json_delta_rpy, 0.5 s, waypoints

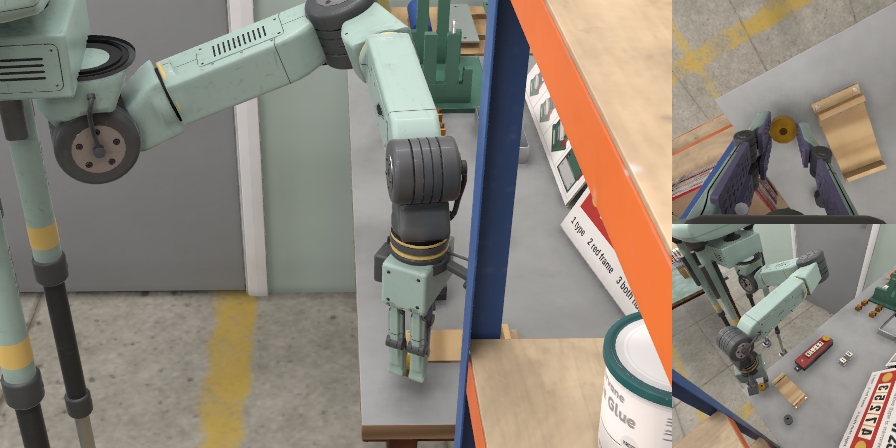R 602 -323 828, 0 0 -100, 54 84 1, 27. Camera 421 -1228 1601, 8 84 -54, 99 -10 -1

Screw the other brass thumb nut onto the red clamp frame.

{"arm": {"position": {"x": 14.9, "y": 60.3, "z": 48.4}, "rotation": {"roll": -0.1, "pitch": 0.3, "yaw": 41.6}, "grip": 0.15}}
